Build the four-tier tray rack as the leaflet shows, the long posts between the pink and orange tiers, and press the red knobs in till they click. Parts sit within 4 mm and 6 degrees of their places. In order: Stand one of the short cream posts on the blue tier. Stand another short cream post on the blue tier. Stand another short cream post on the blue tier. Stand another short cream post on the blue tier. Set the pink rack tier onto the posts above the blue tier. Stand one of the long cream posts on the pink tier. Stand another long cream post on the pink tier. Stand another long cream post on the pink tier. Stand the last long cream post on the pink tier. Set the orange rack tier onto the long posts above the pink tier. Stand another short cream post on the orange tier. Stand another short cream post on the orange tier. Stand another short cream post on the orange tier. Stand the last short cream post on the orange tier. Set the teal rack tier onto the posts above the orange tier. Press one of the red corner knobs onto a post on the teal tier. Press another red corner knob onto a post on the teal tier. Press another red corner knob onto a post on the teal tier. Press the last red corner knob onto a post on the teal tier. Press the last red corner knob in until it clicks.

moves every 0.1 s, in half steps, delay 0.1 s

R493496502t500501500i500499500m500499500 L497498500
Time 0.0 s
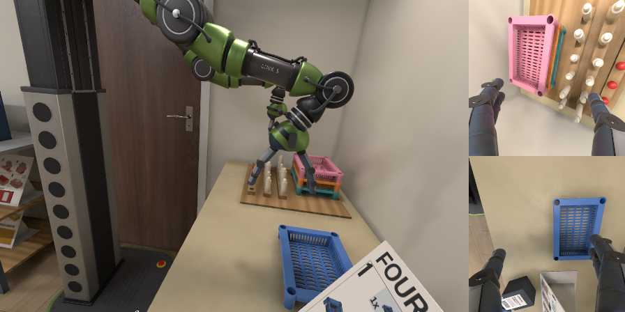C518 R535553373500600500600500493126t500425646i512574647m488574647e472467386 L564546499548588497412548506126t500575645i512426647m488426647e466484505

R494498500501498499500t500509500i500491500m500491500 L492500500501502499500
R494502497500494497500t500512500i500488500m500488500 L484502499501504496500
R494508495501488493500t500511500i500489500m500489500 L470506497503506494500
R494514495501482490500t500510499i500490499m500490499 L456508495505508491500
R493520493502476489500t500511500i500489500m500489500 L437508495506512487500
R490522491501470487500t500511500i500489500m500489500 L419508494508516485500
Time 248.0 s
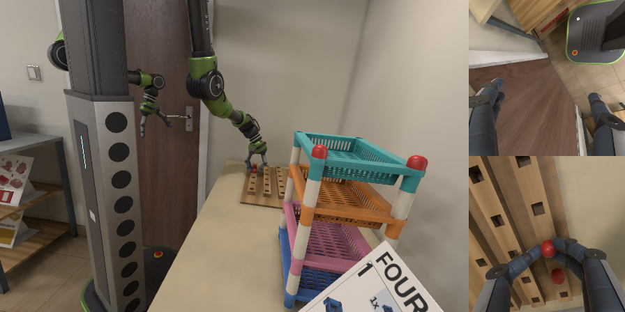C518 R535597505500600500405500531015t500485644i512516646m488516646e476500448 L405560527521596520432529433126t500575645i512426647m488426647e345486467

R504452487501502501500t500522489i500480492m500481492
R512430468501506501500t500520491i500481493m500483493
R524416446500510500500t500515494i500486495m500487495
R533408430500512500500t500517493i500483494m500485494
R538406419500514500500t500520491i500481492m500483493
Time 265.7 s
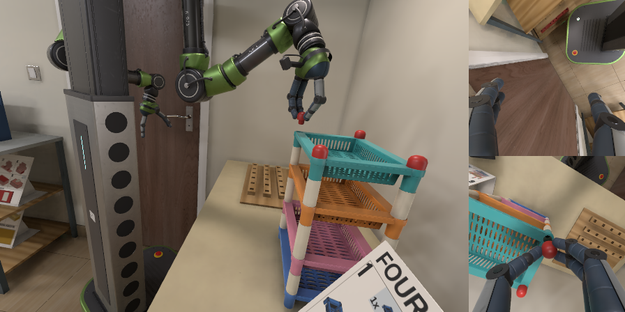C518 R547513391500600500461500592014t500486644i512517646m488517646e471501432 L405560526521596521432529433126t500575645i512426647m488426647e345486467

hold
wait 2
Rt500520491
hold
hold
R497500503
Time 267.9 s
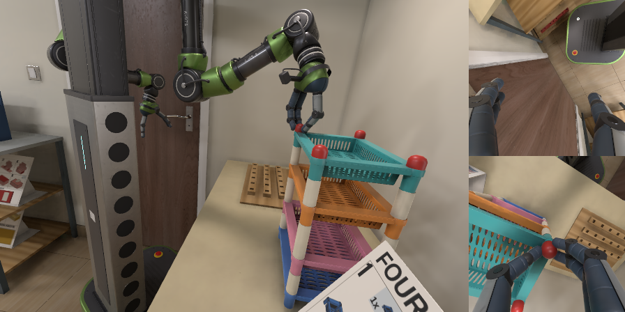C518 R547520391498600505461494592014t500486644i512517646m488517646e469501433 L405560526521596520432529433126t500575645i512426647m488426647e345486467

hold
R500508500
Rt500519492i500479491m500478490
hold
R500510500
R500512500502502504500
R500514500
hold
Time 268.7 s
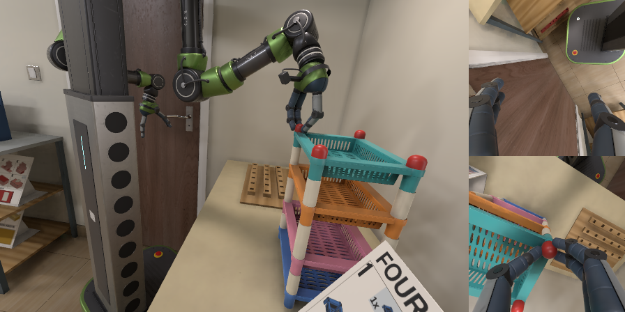C518 R547520391498600505461495592014t500486644i512517646m488517646e469501433 L404560526521596520432529433126t500575645i512426647m488426647e345486467

hold
hold
R500518500503498503500
R500522503
Rt500522489i500481492m500481492
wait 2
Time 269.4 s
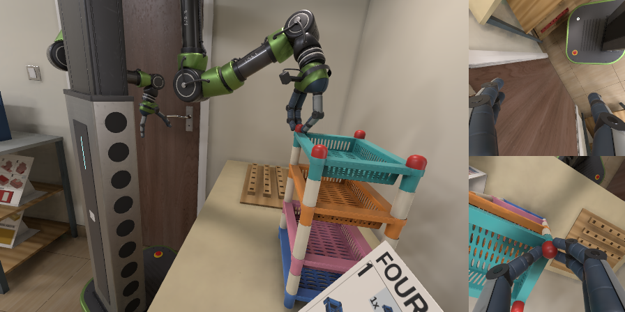C518 R547521391498600505461495592013t500486643i512517646m488517646e469501433 L404560526521596520432529433126t500575645i512426647m488426647e345486467

hold
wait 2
R499506501
R499494501504500501500
R501492501
hold
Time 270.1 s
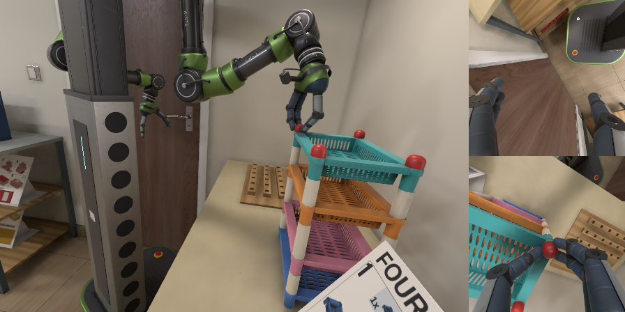C518 R547520391497600506461493592014t500487643i512517646m488518646e470501432 L405560526521596521432529433126t500575645i512426647m488426647e345486467

R499494501
hold
hold
hold
hold
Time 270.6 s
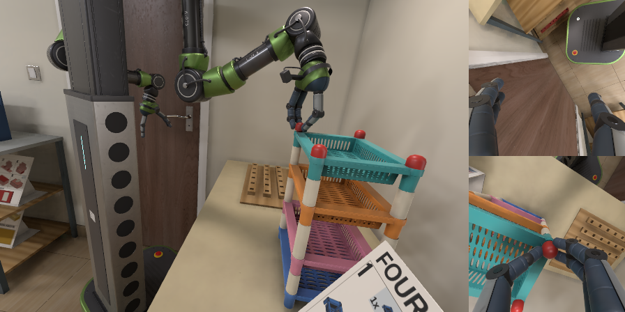C518 R547520391497600507461493592014t500487643i512517646m488518646e470501432 L405560526521596520432529433126t500575645i512426647m488426647e345486467

R499506499t500516493i500485495m500485495
R500510497t500506498i500495499m500495499
Rt500499500i500501500m500501500
R499504499t500498500i500502500m500502500
Rt500497500i500503500m500503500
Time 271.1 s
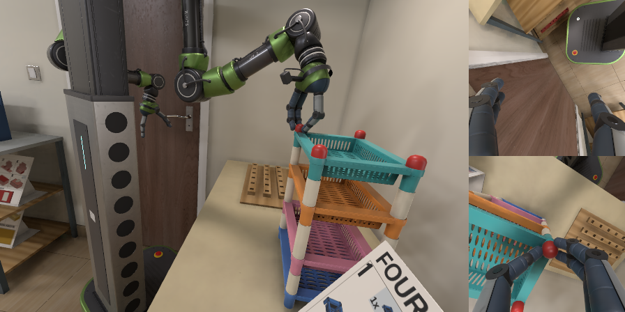C518 R547520391497600507461493592017t500486643i512519647m488519647e470501432 L405560526521596520432529433126t500575645i512426647m488426647e345486467

R497500500t500495500i500503499m500504499
R499482501t500483502i500512500m500512500
R496460502t500474502i500515500m500516500
R486432506t500481502m500512500
R472418513500504500500t500492501m500506500
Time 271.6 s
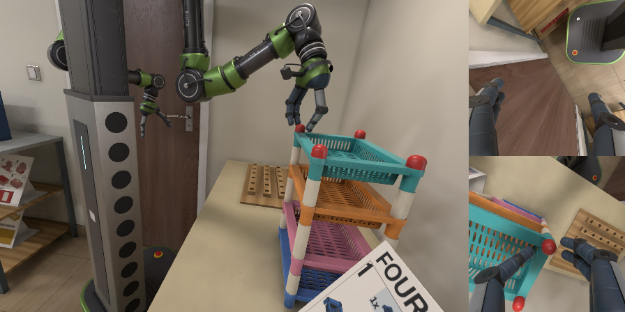C518 R547517391497600507461493592049t500466645i512532646m488532647e471501432 L405560526521596521432529433126t500575645i512426647m488426647e345486467

R465434512500514497500
R466460507497526495500i500501500
R468484503497536492500
R467494500495540490500
R467498498494542489500
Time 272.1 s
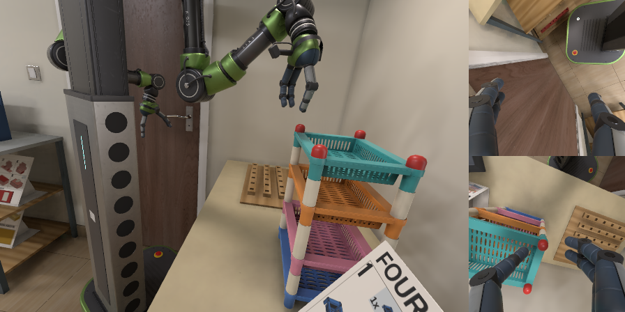C518 R540506393502600505475496597056t500463645i512536646m488536646e471501432 L405560526521596521432529433126t500575645i512426647m488426647e345486467

R466500496494542489500
R466500496494542489500
R464500498494540489500
R464500498494540489500
R464500498495540490500
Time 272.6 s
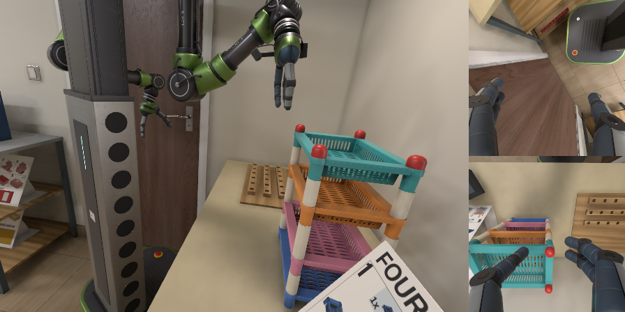C518 R532506392512599498509501600056t500463645i512536646m488536646e462501435 L405560526521596521432529433126t500575645i512426647m488426647e345486467

R466500496497542489500
R467500498494542489500
R467502498494540489500
R470502497495536490500
R476500497498528493500
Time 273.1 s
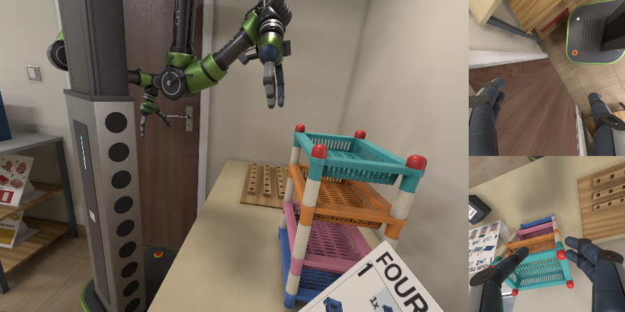C518 R525506391519598489539503592056t500463645i512536646m488536646e455501438 L405560526521596521432529433126t500575645i512426647m488426647e345486467

R483500498497520495500
R490500499497514497500
R494500500499508499500
R497500500
hold
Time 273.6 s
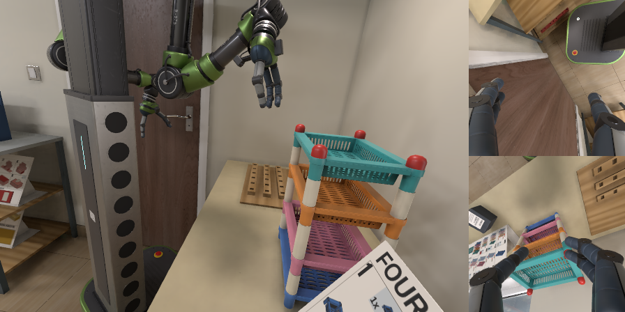C518 R523506390520597486548503587056t500463645i512536646m488536646e453500438 L405560526521596520432529433126t500575645i512426647m488426647e345486467

hold
R506500500501494501500t500505500i500495500m500495500
R513498501502486504500
R521498500502476507500t500505500m500495500
R528498501503468508500m500498500
R533498500505464510500t500509498i500493499m500493499
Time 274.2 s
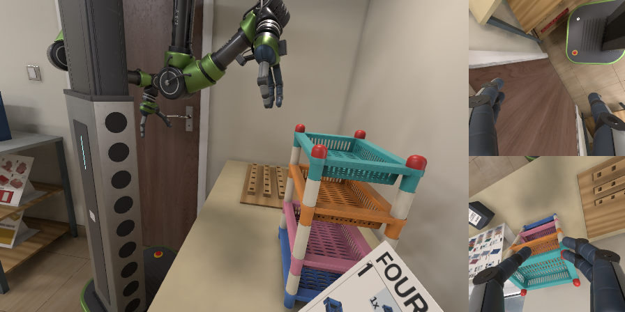C518 R525506391518598488540503592046t500468645i512532646m488531647e455501438 L405560526521596520432529433126t500575645i512426647m488426647e345486467

R534498501505462510500t500503500i500498500m500498500
R534498501505464510500t500499500m500500501
R534498501503464508500t500496501i500502501m500502501
R533498500503464508500m500502500
R533498500505462510500i500501500
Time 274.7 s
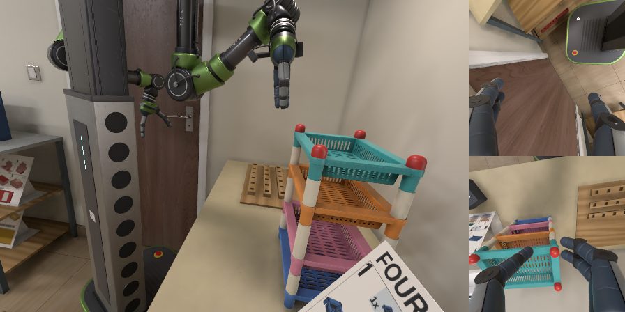C518 R533506391513599496513502599043t500469645i512529647m488529647e462501435 L405560526521596520432529433126t500575645i512426647m488426647e345486467

R533498500505462510500
R534498501505464510500
R534498501503464508500
R533498502503464508500
R531500501503464508500
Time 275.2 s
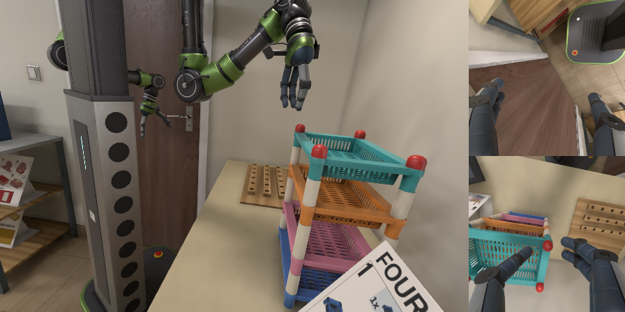C518 R540506391506600502485499599044t500469645i512530646m488530647e469501432 L405560526521596520432529433126t500575645i512426647m488426647e345486467

R528502501505464510500
R527506500503468508500
R523512502502474507500
R516518501502482504500
R507520501
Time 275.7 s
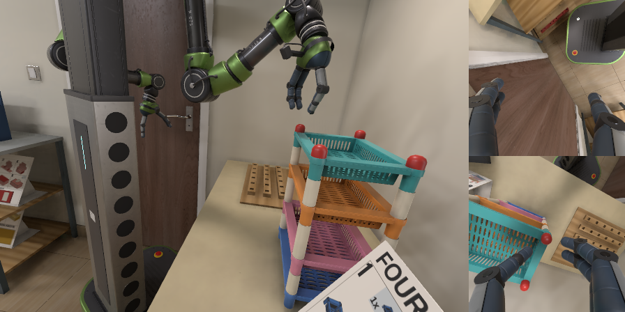C518 R546507391498600505463495593044t500469645i512530646m488530647e475501430 L405560526521596520432529433126t500575645i512426647m488426647e345486467

R501514501
hold
hold
hold
R500514500t500504500i500496500m500496500
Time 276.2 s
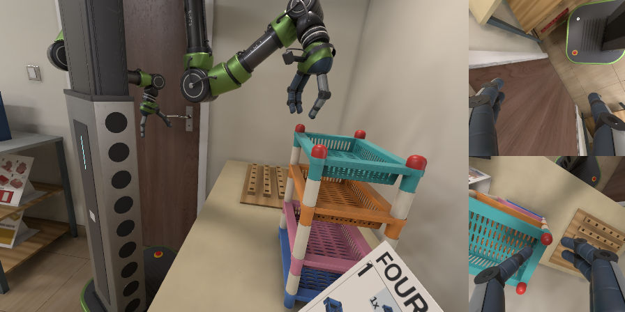C518 R547510391497600506460494592044t500469645i512530646m488530647e475501430 L405560526521596520432529433126t500575645i512426647m488426647e345486467

R500530500t500504499i500497499m500497499
R499546501t500512497i500491498m500491498
R499550501t500502500i500498500m500498500
R499542501t500509498i500493499m500493499
R499528501t500496501i500502501m500501501
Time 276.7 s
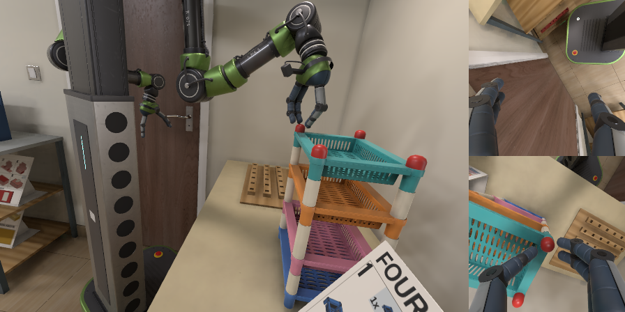C518 R547517392497600506460494592031t500476644i512524646m488524646e471501432 L405560526521596521432529433126t500575645i512426647m488426647e345486467

R497514500
Rt500495502m500503501
hold
hold
Rt500504500i500497500m500496500
Rt500512500i500489500m500488500
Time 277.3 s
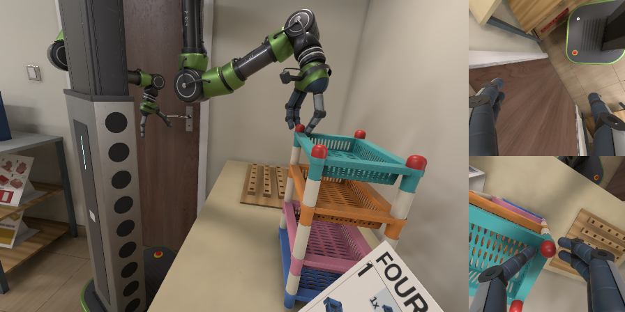C518 R547520392497600506460494592034t500474646i512525646m488525646e469501433 L405560526521596521432529433126t500575645i512426647m488426647e345486467

Rt500512500
Rt500499500i500489500m500489500
Rt500503498i500499499m500500499
Rt500511495i500493497m500496497
Rt500523490i500489494m500491494
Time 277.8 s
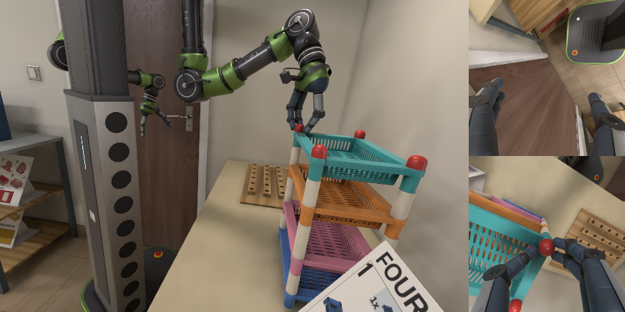C518 R547520392498600505460494592019t500479646i512518647m488514646e469501433 L405560526521596520432529433126t500575645i512426647m488426647e345486467

Rt500525487i500482492m500485493
Rt500521490i500480492m500488495
Rt500521490i500477491
Rt500519491i500478492m500494498
Rt500521490i500477491m500493498
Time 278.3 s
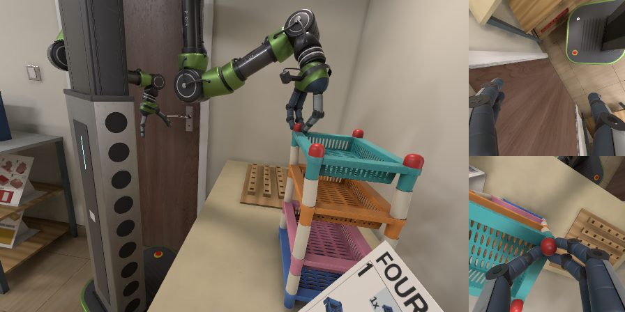C518 R547520391497600506460494592011t500485644i512519646m488508643e469501433 L405560526521596521432529433126t500575645i512426647m488426647e345486467

Rt500517493i500481493m500497499
Rt500514494i500483494m500498500
Rt500516493i500482493
R500498500t500520491i500479492m500494498
R500494500499502499500t500522489i500477491m500492497
R499492501
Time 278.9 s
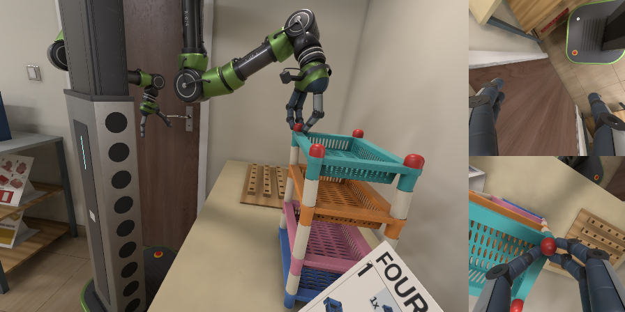C518 R547520391497600506460494592012t500485644i512519646m488508644e469501433 L405560526521596521432529433126t500575645i512426647m488426647e345486467

hold
Rt500519491i500478492m500495498
Rt500515494i500482494m500499500
Rt500516493
Rt500519491i500480492m500496498
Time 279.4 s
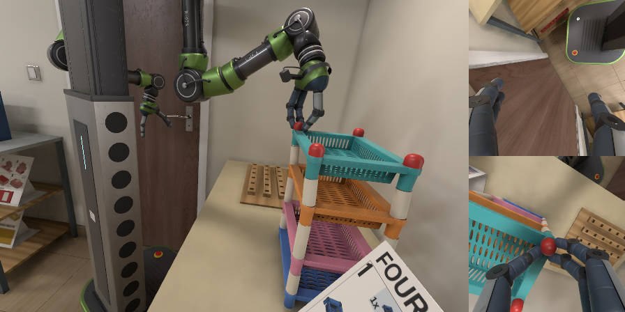C518 R547519392498600505461495592011t500485644i512519646m488508644e469501433 L405560526521596521432529433126t500575645i512426647m488426647e345486467

Rt500521490i500477491m500494497
Rt500522489m500493497
Ri500476490
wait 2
R499502499
R499506499501498501500
R497508500
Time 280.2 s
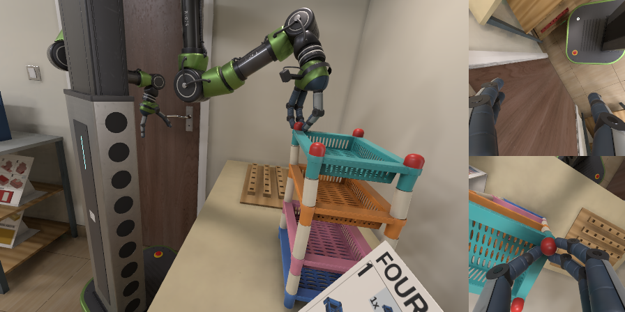C518 R547519392498600505461495592011t500485644i512519646m488508643e469501433 L405560526521596521432529433126t500575645i512426647m488426647e345486467

R497506500
hold
hold
hold
R499502501
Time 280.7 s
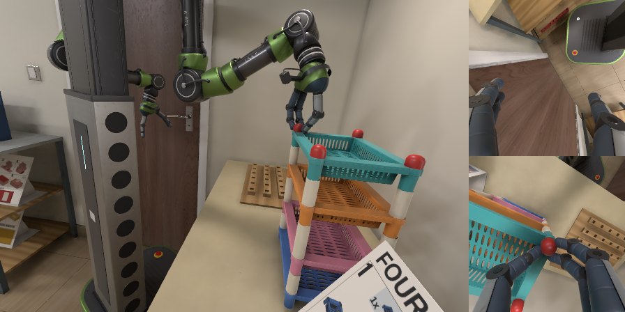C518 R547520391498600505460495591011t500485644i512520646m488508644e469501433 L405560526521596520432529433126t500575645i512426647m488426647e345486467

Rt500512495i500486496m500497499
R499500501t500501500i500499500m500499500
R497498500t500499500i500501500m500501500
Rt500497500i500502500m500503500
Rt500496500i500503500m500504500
Rt500492500i500507500m500513501
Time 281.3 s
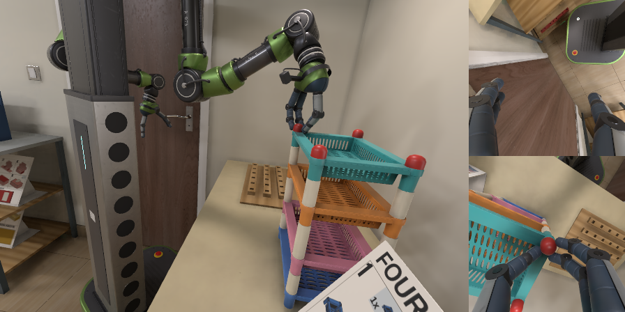C518 R547520391498600505460494591015t500483644i512522647m488509644e469501433 L405560526521596520432529433126t500575645i512426647m488426647e345486467

R500488500t500484501i500515500m500523502
R499470501t500484501m500529502
R493446505t500488501i500508500m500517502
R479424511m500507501
R470422513500506497500t500497500
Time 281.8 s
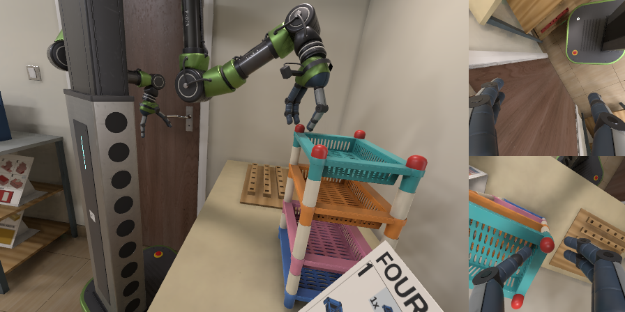C518 R547516392498600505460494591053t500466645i512535647m488536646e471501432 L405560526521596521432529433126t500575645i512426647m488426647e345486467

R465444509498520493500
R466472505497532492500
R467490500497538492500
R467496498495540490500
R466500496495542490500
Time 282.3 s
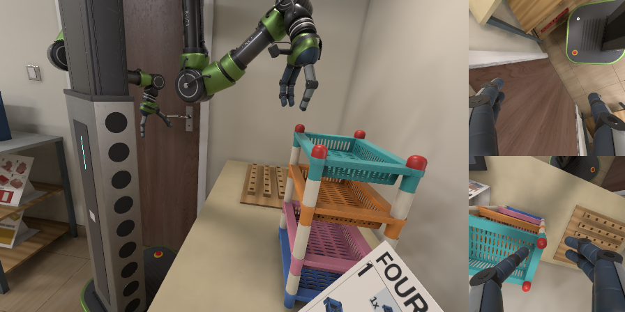C518 R540505393503600504474497597056t500463645i512536647m488536647e470501432 L405560526521596521432529433126t500575645i512426647m488426647e345486467

R466502496495542490500
R466502496497542489500
R466500496495540488500
R463500496494540489500
R463500496495540490500
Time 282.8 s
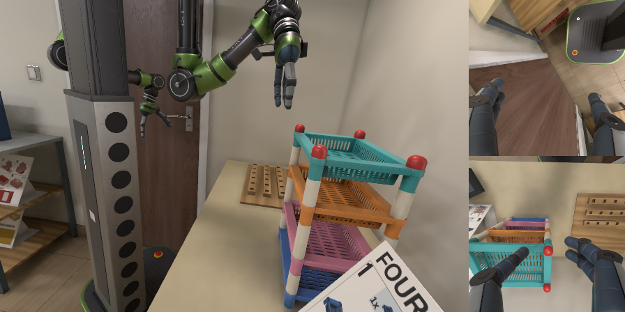C518 R533506392512599498505501600056t500463645i512536647m488536647e463501435 L405560526521596521432529433126t500575645i512426647m488426647e345486467

R466502496495542490500
R469502496495540490500
R469502496495538490500
R473500497497534492500
R477500498498526493500
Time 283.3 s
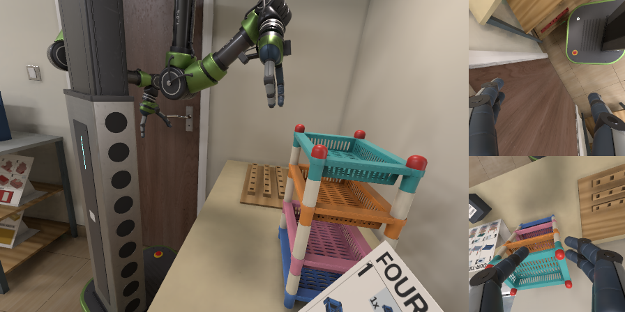C518 R526506391518598490535503594056t500463645i512536647m488536647e456501438 L405560526521596520432529433126t500575645i512426647m488426647e345486467

R486500498498518496500
R490502499500512497500
R494500500499508499500
R497500500
hold
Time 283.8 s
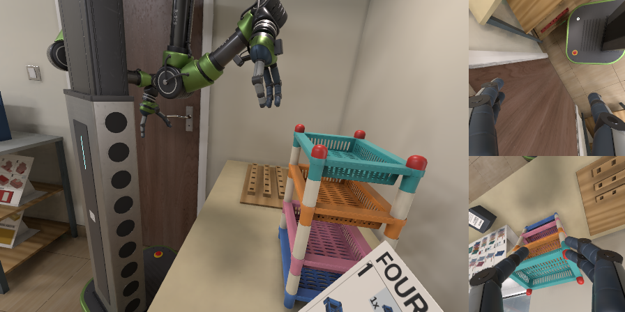C518 R523506391520597486548503588056t500463645i512536647m488536647e453500439 L405560526521596520432529433126t500575645i512426647m488426647e345486467

hold
hold
hold
hold
hold
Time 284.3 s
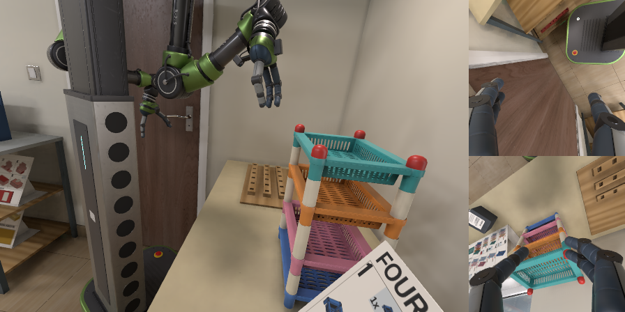C518 R523506391520597485549503587056t500463645i512536647m488536647e453500439 L405560526521596520432529433126t500575645i512426647m488426647e345486467

hold
hold
hold
hold
hold
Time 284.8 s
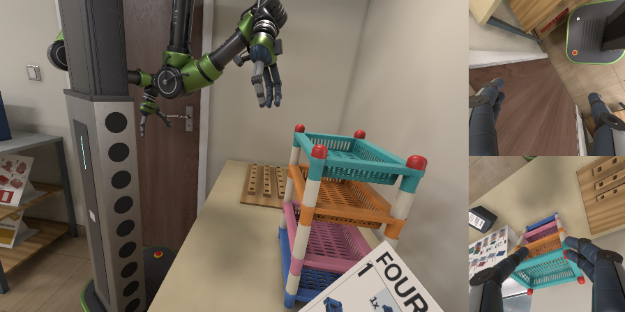C518 R523506391520597486549503587056t500463645i512536647m488536647e453500439 L405560526521596520432529433126t500575645i512426647m488426647e345486467

done
